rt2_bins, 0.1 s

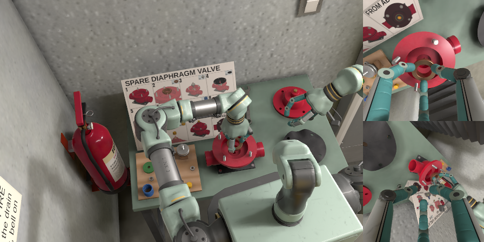R 403 -243 219, 11 70 -71, 11 70 71, 29, tips 0 -23 146, 20 11 146, -19 11 146. L 432 -44 136, 0 0 -100, -8 -100 0, 39, tips 0 26 145, 25 -14 146, -24 -13 146. Camera -220 238 1307, 57 -9 -82, -29 -95 -10

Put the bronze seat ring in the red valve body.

0 128 128 128 128 128 128 202 128 128 128 128 128 128 128 128 128 128 127 122 128 128 128 212 128 128 128 128 128 128 128 128 128
